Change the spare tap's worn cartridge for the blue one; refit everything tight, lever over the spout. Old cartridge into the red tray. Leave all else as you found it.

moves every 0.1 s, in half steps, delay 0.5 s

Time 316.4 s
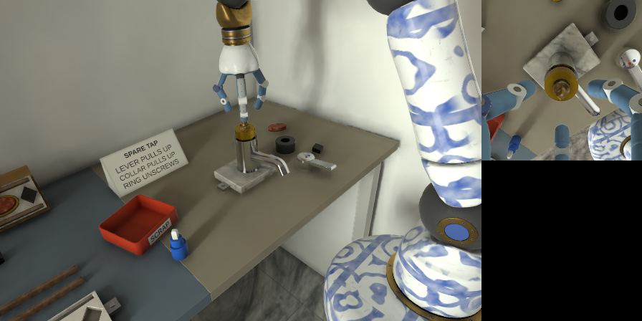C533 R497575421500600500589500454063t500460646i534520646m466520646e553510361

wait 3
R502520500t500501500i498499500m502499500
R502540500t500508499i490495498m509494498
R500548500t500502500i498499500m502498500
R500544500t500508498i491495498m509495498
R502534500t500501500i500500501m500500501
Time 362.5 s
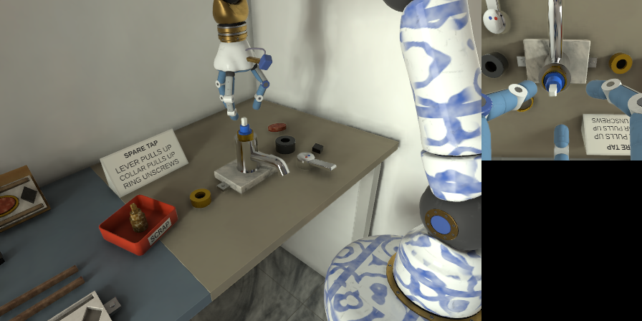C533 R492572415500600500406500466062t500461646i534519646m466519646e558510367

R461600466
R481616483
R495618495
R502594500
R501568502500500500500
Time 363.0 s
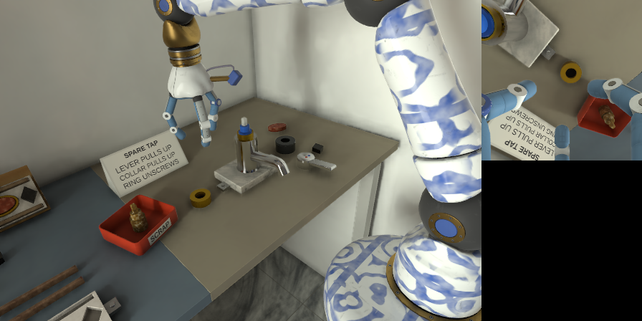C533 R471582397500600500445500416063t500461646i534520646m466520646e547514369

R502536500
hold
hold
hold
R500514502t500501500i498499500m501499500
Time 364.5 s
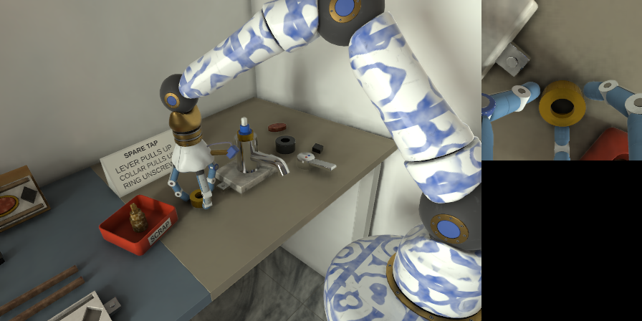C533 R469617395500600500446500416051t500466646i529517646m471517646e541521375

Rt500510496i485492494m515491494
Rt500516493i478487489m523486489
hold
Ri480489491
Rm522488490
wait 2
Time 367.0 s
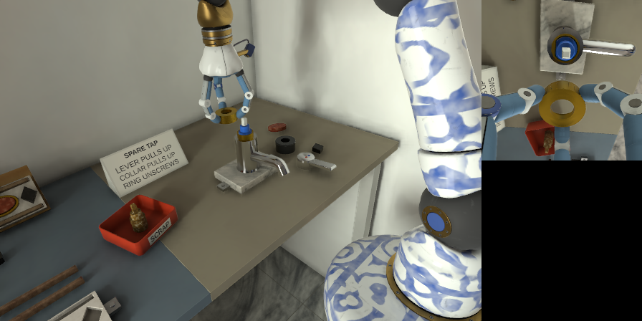C533 R493573417499600500540500409043t500471646i526515646m474515646e562511373

R499512498
R498522500
R500530500
R500530500
R500526498
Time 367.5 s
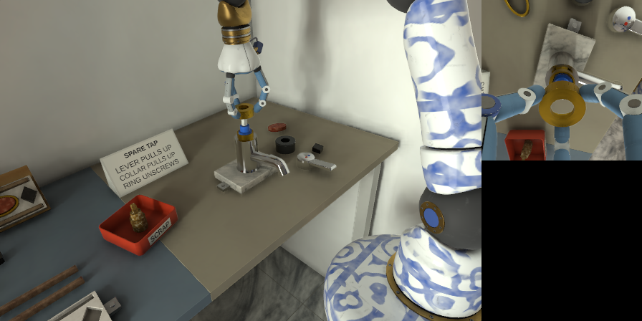C533 R498575421500600500551500414043t500471646i526515646m474515646e564511374

R500522500
R500520500
R500518500
R500516500
R500508500i479490490
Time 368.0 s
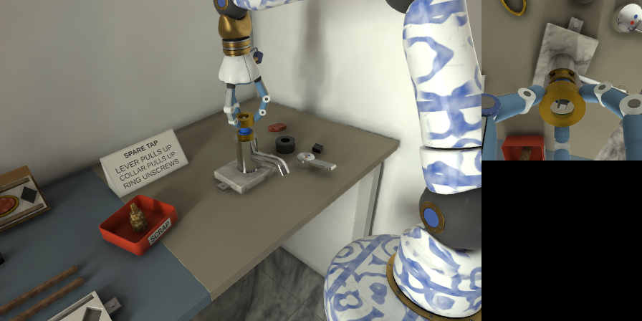C533 R497582421500600500551500414043t500471646i526515646m474515646e564512375

hold
hold
R500500500500528500500
R500500500500562500500t500516494i477489490m523487489
R500500500502586500500
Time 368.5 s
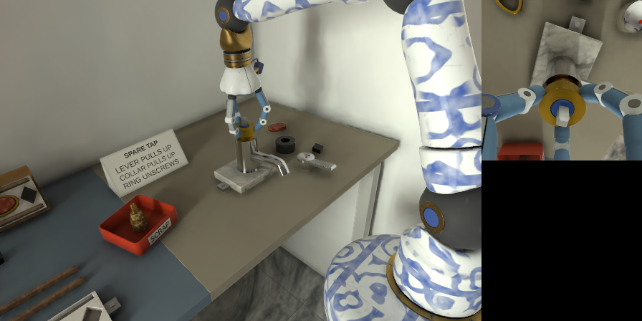C533 R497587421500600500551500414043t500472645i526515646m474515646e564512376

R500500500502600500500
R500500500500606502500
R500502500500606502500
R500502500500606500500
R500500500500608500500
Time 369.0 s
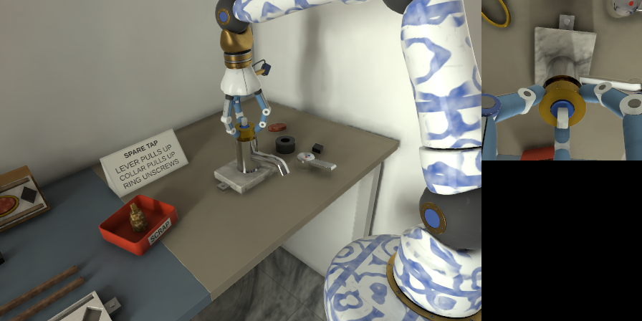C533 R498587421500600500514500401043t500472645i526515646m474515646e563512374

R500500500500606500500
R500502500500606500500
R500502500500608500500
R500500500500608500500
R500502500500606500500
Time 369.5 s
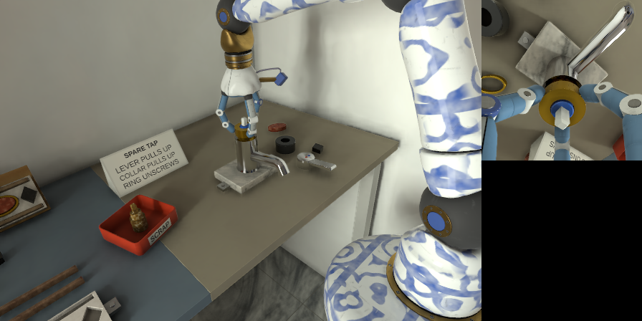C533 R498587421500600500424500434043t500471646i526515646m474515646e560511371

R500502500502606500500
R500502500502608500500
R500502500500606502500
R500502500500606502500
R500502500500608500500i477490489
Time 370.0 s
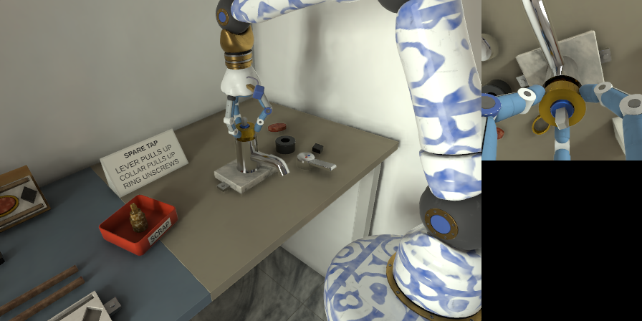C533 R498587421500600500404500528043t500471646i526515646m474515646e558510368

R500502500500608500500
R500502500500608500500
R502502500500608500500
R501502502500606500500
R501502502500606500500
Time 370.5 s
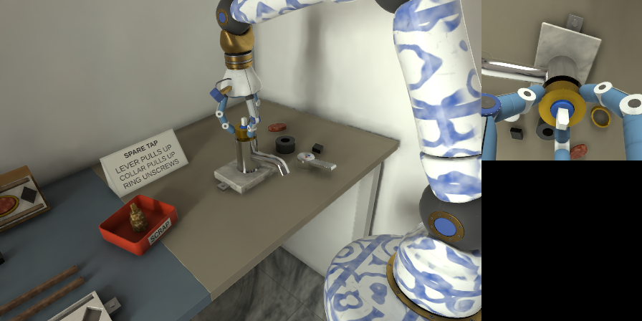C533 R497587421500600500472500596043t500472646i525515646m474515646e556510366

R502502500500608500500
R502502500500608500500
R502502500502606500500
R502502500502606500500
R502502500500604502500
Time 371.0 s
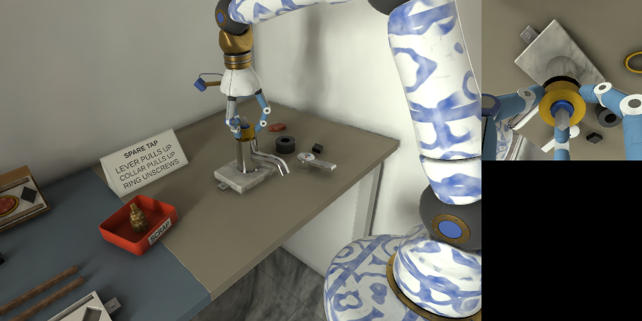C533 R497587421500600500566500575043t500471646i525515646m474515646e554510364

R502502500500590500500
R502502500500570500500t500512496i483493493m518490493
R500502500500538500500t500504499i494497498m506497498
R500500500t500499500i501500500m500501500
R500500500500498500500t500499500i501501500m499501500
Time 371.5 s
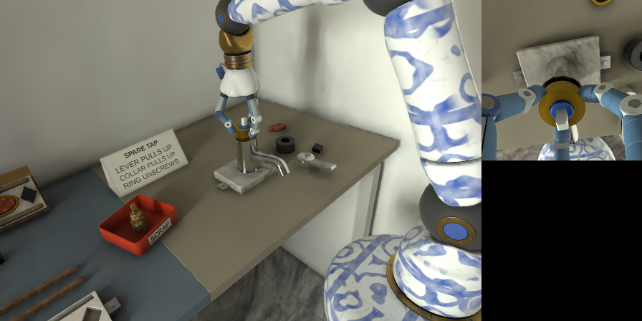C533 R497587421500600500599500486043t500471646i525515646m474515646e552510362

R500500500500492500500t500498500i501501500m499501500
R502500500500480500500t500498500i501501500m499501500
R500500500500464498500t500496500i504502500m497502500
R500500500500442498500t500496500m496502500
R500500500500424500500t500496500
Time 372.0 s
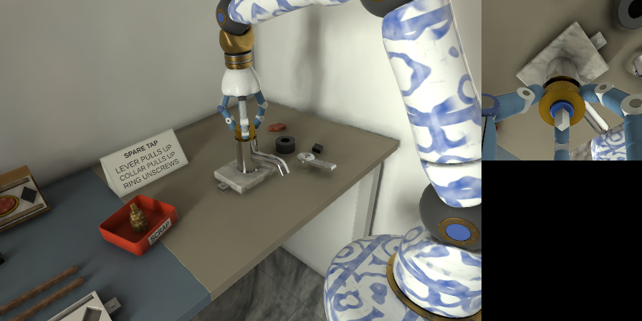C533 R497587421500600500589500455047t500469646i527516646m472516646e551510361

R502500500500408500500i502501500e514500512
R502498500500396500500
R500498500500392500500
R498498500500390500500
R500500500500390500500
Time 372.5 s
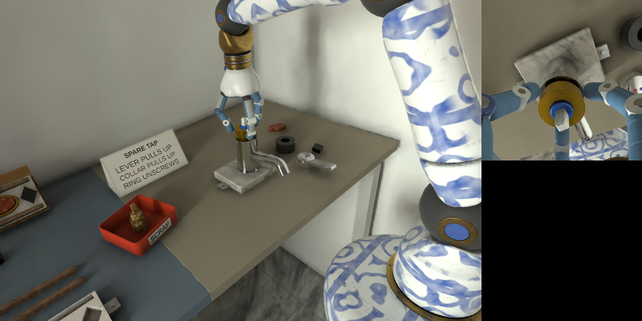C533 R497587421500600500600500496056t500464646i531518646m468518646e552510362

R502500500500390498500
R500500500500390498500
R500500500498390500500
R500498500498390500500
R500498500500390500500
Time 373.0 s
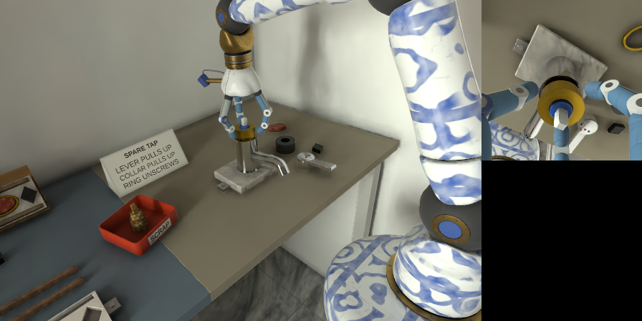C533 R498587421500600500557500582058t500463646i532519646m468519646e555510364

R500500500500390500500
R502500500500390498500
R500500500500392498500
R500500498500392500500
R500500500500390500500
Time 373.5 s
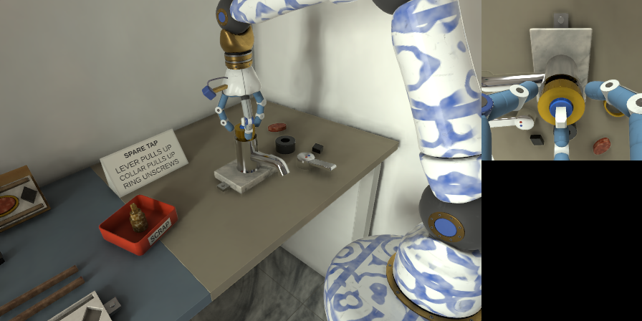C533 R498587421500600500459500591058t500463646i532519646m468519646e557510366

R500498500500390498500
R500498500500390498500
R500500500498390500500
R500500500498390500500
R500500500500390500500
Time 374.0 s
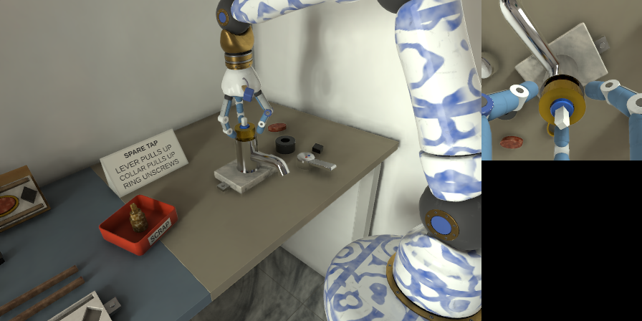C533 R498587421500600500401499512058t500463646i532519646m468519646e559510368

R500498498502390500500e513502513
R500498500500390500500
R500500500500392500500
R500500500500394500500t500502500i499499500m502499500
R502498500500404498500t500504500i497498500m504498500
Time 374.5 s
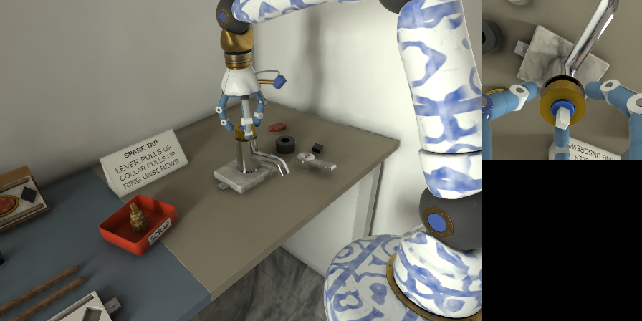C533 R498587421500600500439500421058t500463646i532519646m468519646e561511371

R502500500500420498500
R500500498500452500500t500504500i497498500m504498500
R500500500t500504501i497498501m504498500
Ri497498501m504498500
Rt500499500i497498500m499500500
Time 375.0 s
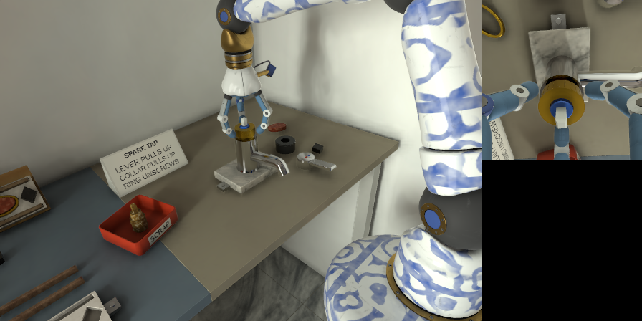C533 R498587421500600500532500405055t500465646i531518646m469518646e564512375

R500500500500506500500i496497500m499500500
R500500500500530500500t500505499i496498499m504497499
R500500500500558500500t500513496i487493495m514492495
R500500500500584500500t500519493i479489490m522487490
R500500500500600500500t500519492i476487488m524485488
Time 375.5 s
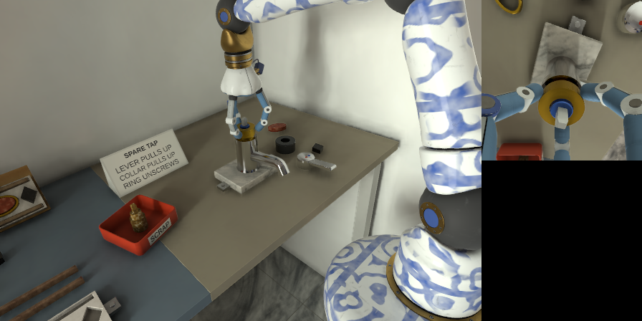C533 R498587421500600500551500414047t500468647i527515647m472516647e564512375

R502498499500606502500t500518493
R502498500501608502500i476488489
R500498500500606500500i477489489
R500498500500606500500
R500498500500608500500
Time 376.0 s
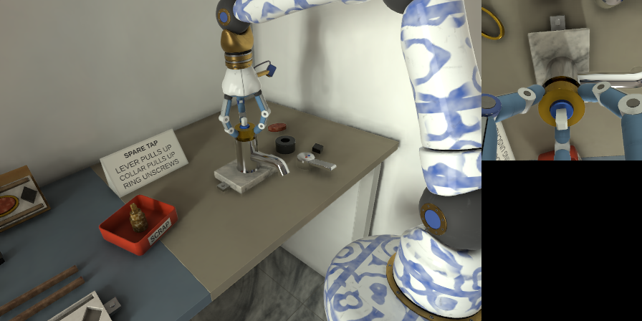C533 R498587421500600500495500400043t500471646i525513646m474516646e562512373

R502498500500608500500
R502498500500606500500
R502498500502606500500
R502500500500608500500
R501498502500608500500
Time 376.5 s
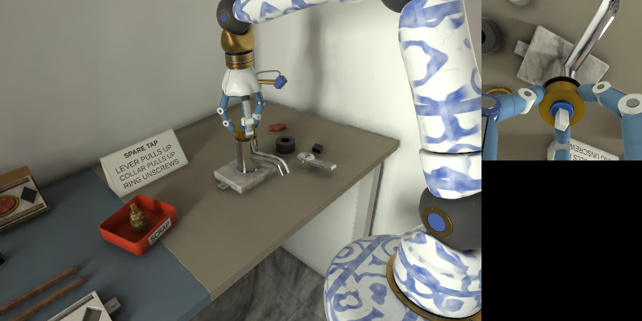C533 R498587421500600500413500451042t500472646i525513646m474516646e560511370

R501498502500606500500
R502500500502606500500i476490489
R502500500502608500500
R503498503500608500500
R503498503500606502500
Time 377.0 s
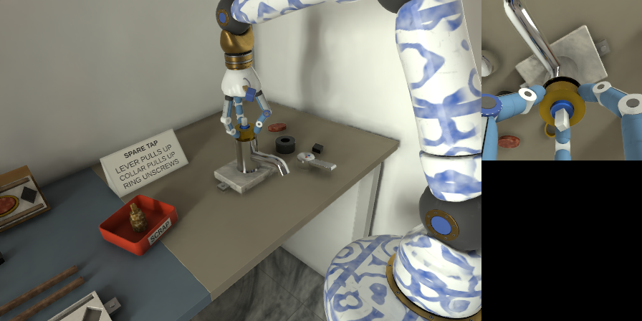C533 R498587421500600500412500547042t500472646i526513646m474517646e558510367

R504500501500606500500
R504500501500608500500
R504500501500608500500
R504500501500606500500
R504500501500606500500
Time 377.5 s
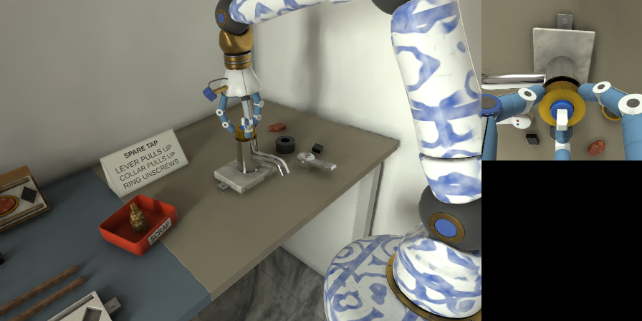C533 R497587421500600500492500600042t500472646i525514646m474516646e556510365

R504500501500608500500
R504500501500608500500
R502500500500606500500
R502500500500604500500
R502500500500590500500
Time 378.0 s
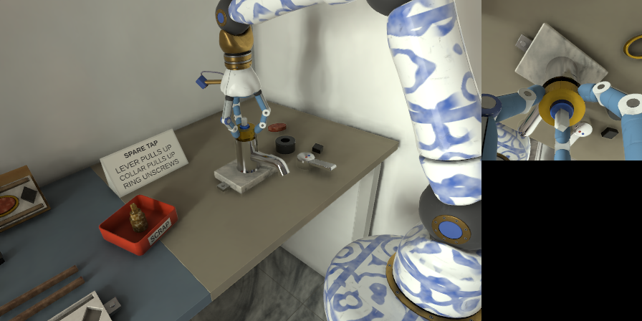C533 R497587421500600500579500561042t500472646i525513646m474516646e554510364

R502500500500570500500t500514495i481493492m518489492
R502498500500538500500t500505499i493497498m506496498
Rt500499500i501500500m500501500
R500498500500498500500t500499500m500501500
R500498500500492498500t500498500i502501500m499501500
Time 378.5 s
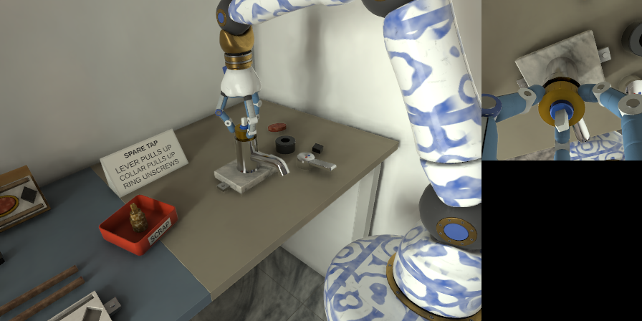C533 R497588421500600500596500470042t500471646i525514646m474516646e552510362

R500498500500480498500t500498500i502501500m499501500
R500500500500466500500t500495500i505503500m496502500
R500500500500444500500t500495500i505503500m496502500
R500500500500424500500m497501500e512500511
R500500500500406500500i502502500m499500500
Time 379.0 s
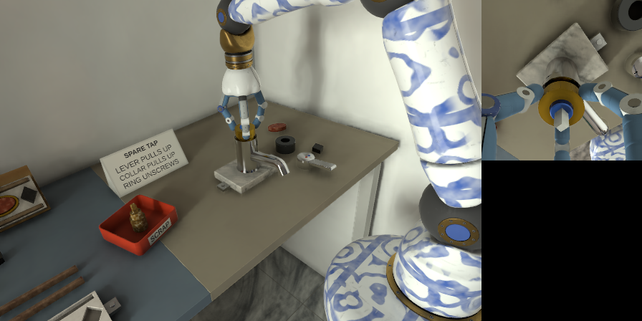C533 R498587421500600500590500457047t500469647i527514646m471517647e551510361

R502498500498396500500
R500498498500392500500
R500500500500390500500
R500500500500390500500
R500500500500390498500
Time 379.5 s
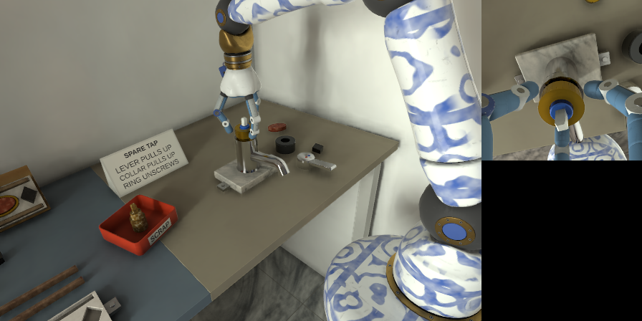C533 R498587421500600500599500514058t500463647i532518646m467519647e553510363

R502500500500390498500
R500500500500390500500
R500500500498390500500
R500498500500392498500
R500500500500390500500
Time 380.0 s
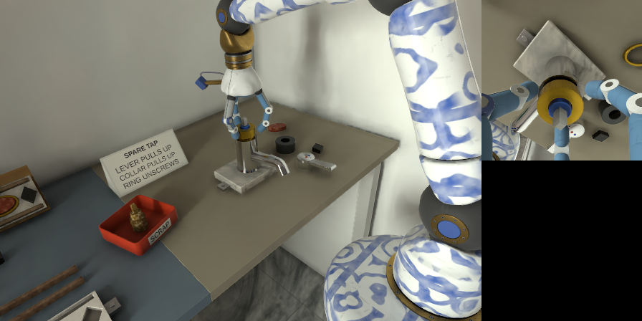C533 R498587421500600500539500592058t500463647i532518646m467519647e555510365

R502500500500390500500
R502500500500390498500
R500500498500390498500
R499500498498390500500
R500500500498392500500
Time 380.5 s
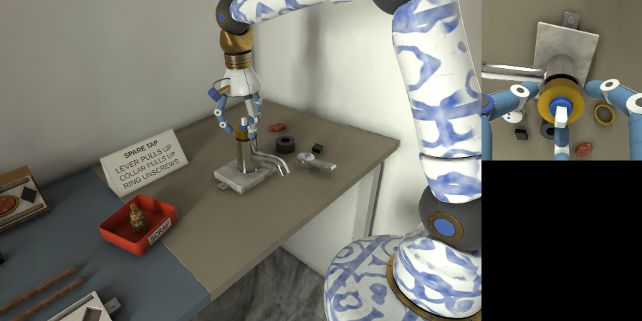C533 R498587421500600500441500581058t500463647i532518646m467519647e557510367

R500500502500392498500
R500500500500390498500
R500500500500390500500
R500498500500390500500e515502514
R500498498500390500500
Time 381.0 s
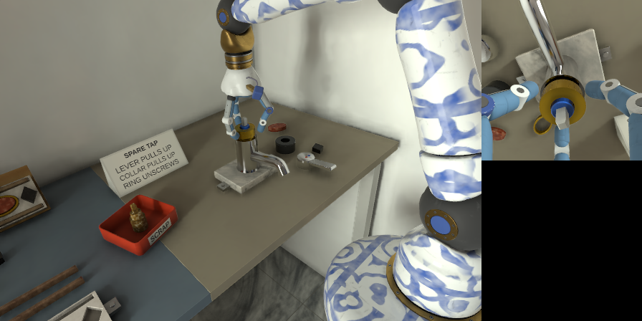C533 R498587421500600500400500492058t500463647i532518646m467519647e559511369

R502500500500390500500
R500500500500392500500
R500500500500394500500t500503500i498499500m502499500
R500500500500404498500t500505500i496498500m504497500
R500500500500420498500t500505500i496498500m504497500
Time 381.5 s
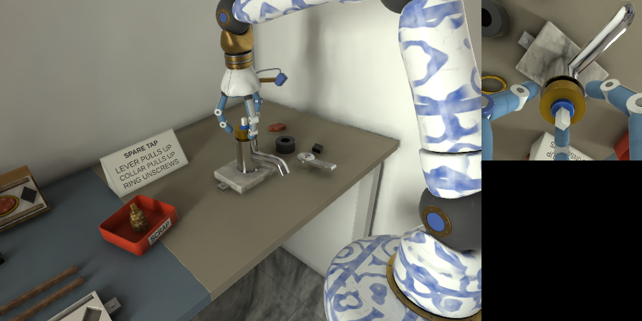C533 R498587421500600500456500410058t500463647i532518646m467519647e562511372

R500500500500452500500t500505500i496498500m504497500
Rt500505500i496498500m504498500
R500500498500498500500t500505500i496498500m501500500
Rt500499500i496498500
R500500498500506500500t500502499i499499500m503499499
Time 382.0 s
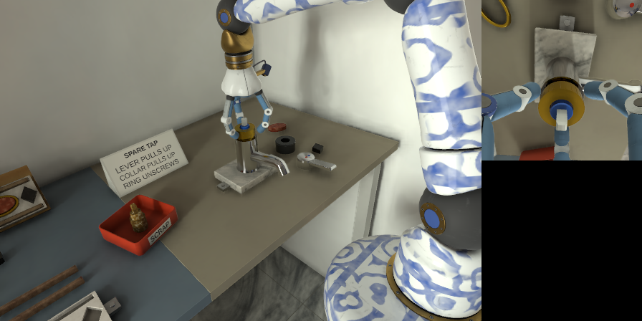C533 R498587421500600500545500411051t500468647i529517646m470517647e564512375

R500500498500530500500t500510497i491495497m512494496
R502500500500558500500t500517494i483491492m520489492
R502500500500584502500t500521492i477488489m524486489
R502500499500600502500
R502500499500606500500m523485489
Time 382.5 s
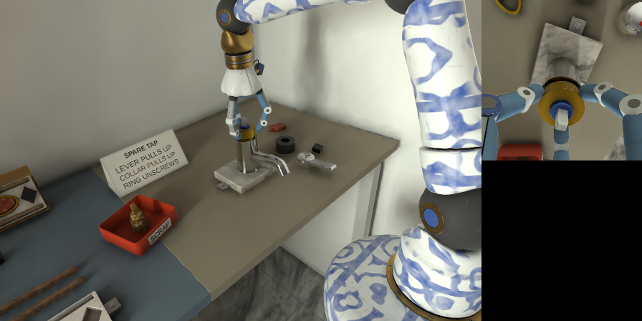C533 R498587421500600500550500413047t500469647i526515647m471516647e564512375

R502500499500606500500
R502500499500608500500
R502500499500608500500
R502500499500606500500
R500500498500606500500
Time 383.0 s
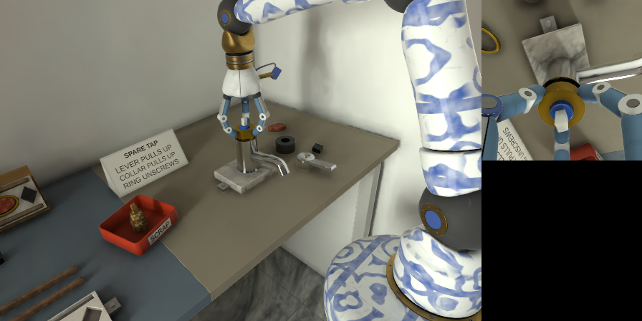C533 R498588421500600500475500403042t500472646i525514646m473516646e562511372

R500500498500606502500
R500500500500606502500
R500500500500608500500
R500500500500608500500
R500500500500606500500
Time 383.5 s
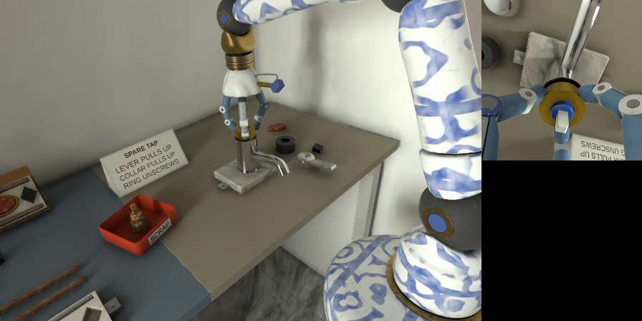C533 R498588421500600500409500460042t500472646i524514646m473516646e560510370

R502500500500606500500i477489489m523483488
R502500500500608500500
R501500502500608502500
R501502502500606502500
R501502502500606500500
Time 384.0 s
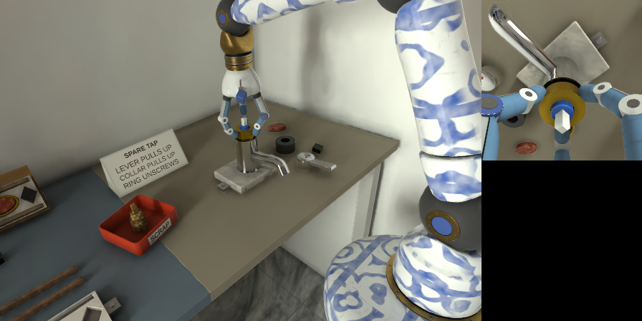C533 R498588420500600500423500563042t500472646i525514646m473516646e557510367

R501502502500608500500
R501502502500608500500
R503502503500606500500
R503502503500606500500
R503502503500608500500
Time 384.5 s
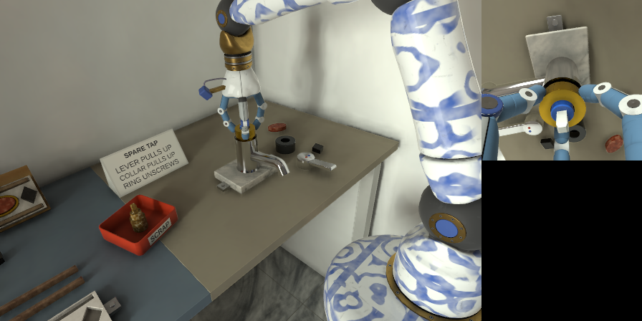C533 R497588421500600500511500599042t500472646i525515646m473516646e555510365

R503502503500608498500
R503502503500606498500m523485489
R503502503500604500500
R504502501500590500500
R504502501500570500500t500514495i483492493m518489493
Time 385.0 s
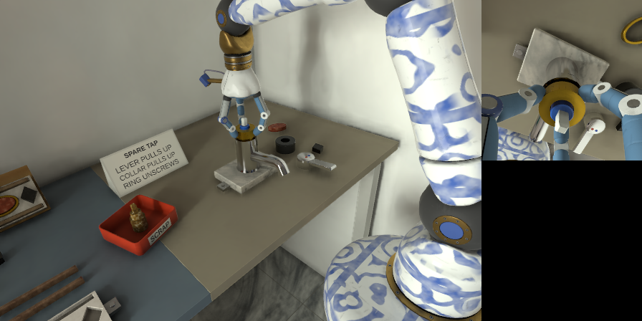C533 R497588421499600500590501543042t500472646i525514646m473515646e553510363

R502502500500538498500t500505498i494497498m506496498e501500502
R502500500500512498500t500499500i501500500m500501500
R502500500500498500500t500499500m499501500
R500500500500492500500t500499500i502501500m499501500
R500500500500482500500t500498500i502501500m499501500
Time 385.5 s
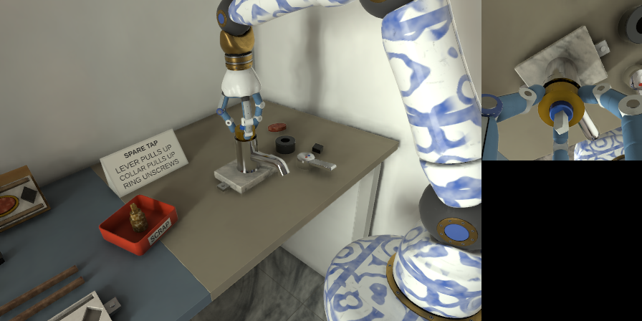C533 R498588422499600500591500460043t500472646i524515646m472515646e551510362

R500500500500470500500t500494500i505503500m496503500
R502500500500452500500t500493500i505503501m496503500
R500500500500436500500t500496500m498502500
R500500500500420500500i503501500m501501500
R500500500500410500500
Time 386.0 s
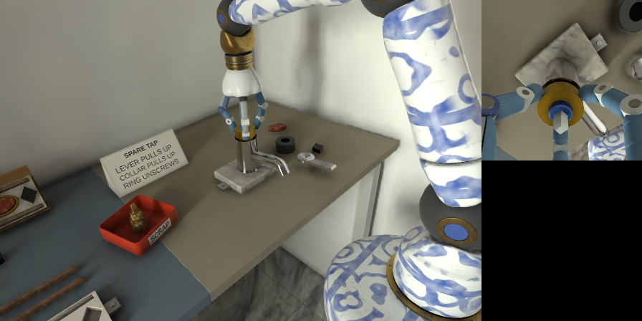C533 R498588422500600500592500460048t500468647i526516646m469516647e552510362

R500500498500406500500
R500498498500406500500
R500498500500406500500
R500500500500406500500
R500500500500406500500
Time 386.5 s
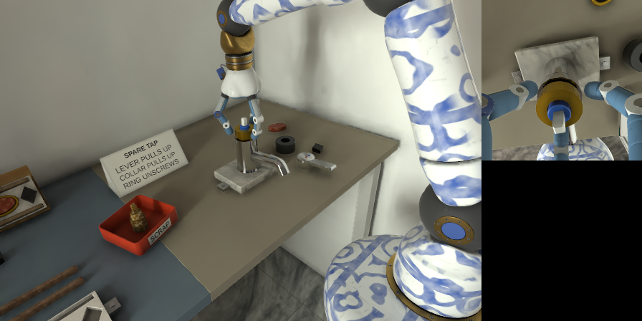C533 R498588422500600500597500523058t500463647i531518646m467519647e553510364

R500498500500408500500t500503500i498499500m503498500
R502500500500418498500t500505500i496498500m504497500
R500500498500432500500t500505500m504497500
R500500498500460500500t500505500i496498501m504497500
R500500500500486500500t500505500i496498501m505498500
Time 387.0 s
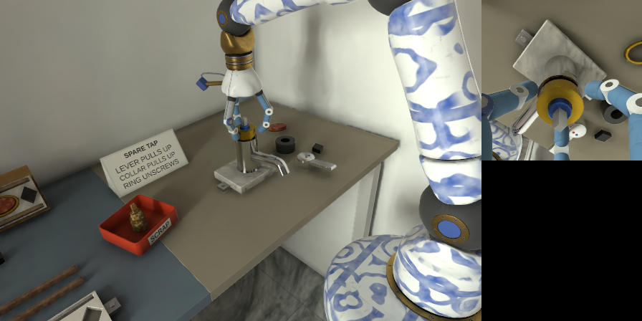C533 R498588421500600500544500590058t500463647i532518646m468519647e555510365

Rt500501500i499499500m505498500
Ri501500500m505498500
R502500500500506500500t500508497i491494497m508495497
R500500500500530500500t500516495i481489493m516491493
R500500500500558500500t500522492i474486488m522487488
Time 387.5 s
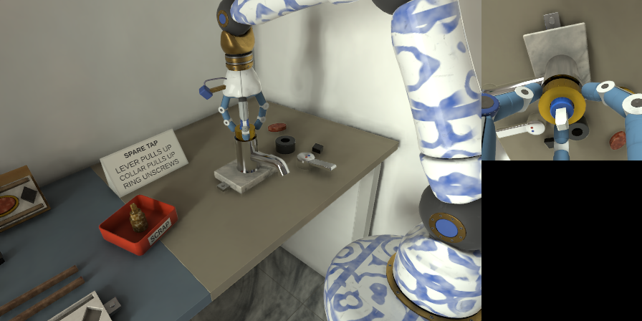C533 R498588421500600500496500600047t500469647i528516647m473515647e556510366

R500500500500582500500t500521492
R502500500500598500500
R502500500500604500500t500520492i477486488
R500500500502604500500
R500502500502594500500
